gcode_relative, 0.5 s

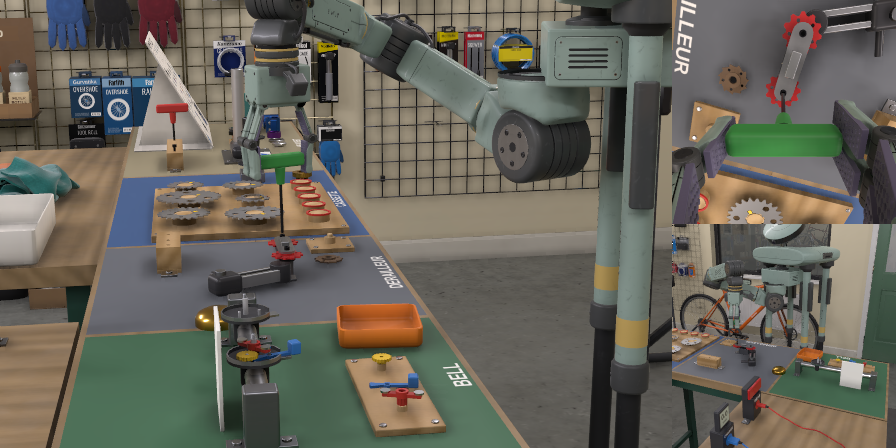R 609 73 156, 0 0 -100, 84 54 0, 73. Base. Camera 309 1680 452, 13 -96 -23, -99 -13 -1

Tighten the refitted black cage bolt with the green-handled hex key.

G91 G1 X-1.3 Y1.1 Z0.4 A0.0 B0.0 C64.1 S63.7
